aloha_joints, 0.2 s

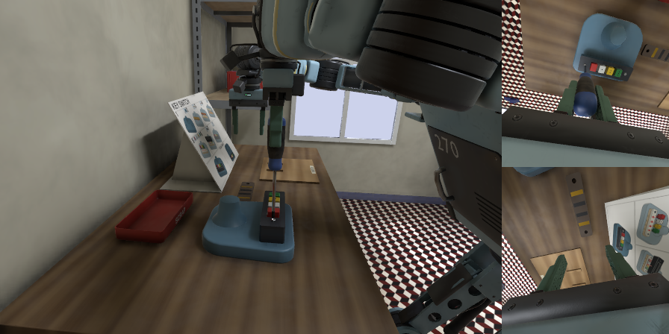R joints 120 40 -84 83 -87 99 -46, 575 -257 183, -1 0 -100, 100 0 -1, 66. L joints 128 26 -84 96 102 -100 -109, 491 95 242, -1 0 -100, 0 -100 0, 29. Torso joints 410. Base. Camera 487 644 364, 8 -95 -31, -100 -9 2
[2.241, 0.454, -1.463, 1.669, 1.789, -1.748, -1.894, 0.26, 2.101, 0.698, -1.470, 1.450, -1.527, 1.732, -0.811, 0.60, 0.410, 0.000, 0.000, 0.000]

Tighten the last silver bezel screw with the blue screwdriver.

[2.258, 0.460, -1.487, 1.670, 1.803, -1.728, -1.412, 0.00, 2.099, 0.697, -1.471, 1.448, -1.528, 1.731, -0.813, 0.60, 0.410, 0.000, 0.000, 0.000]
